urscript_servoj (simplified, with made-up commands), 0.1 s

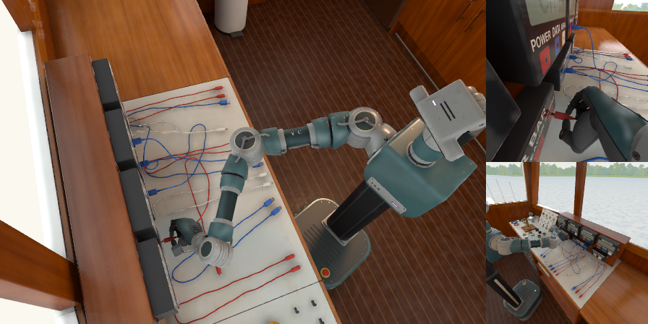R joints 74 36 -82 75 -145 108 -18, 657 -318 877, 49 -25 -84, -46 -89 0, 2, tips 17 34 106, 19 57 108, 6 45 63, -11 43 55, -22 42 51. Torso joints 646. Base. Camera 745 -9 1985, -35 -30 -89, -76 64 8
servoj([1.2866, 0.6341, -1.4372, 1.3093, -2.5312, 1.8764, -0.3082])
rq_move(249)
set_thumb([0.017, 0.034, 0.106])
set_index([0.019, 0.057, 0.108])
set_middle([0.006, 0.045, 0.063])
set_ring([-0.011, 0.043, 0.055])
set_little([-0.022, 0.042, 0.051])
set_torso([0.646])
set_base([0.000, 0.000, 0.0000])

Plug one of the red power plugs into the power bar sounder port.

servoj([1.2881, 0.6306, -1.4374, 1.2999, -2.5315, 1.8724, -0.3133])
rq_move(255)
set_thumb([0.019, 0.046, 0.100])
set_index([0.021, 0.044, 0.101])
set_ring([-0.011, 0.044, 0.055])
set_little([-0.021, 0.041, 0.051])
set_base([0.000, 0.000, 0.0004])
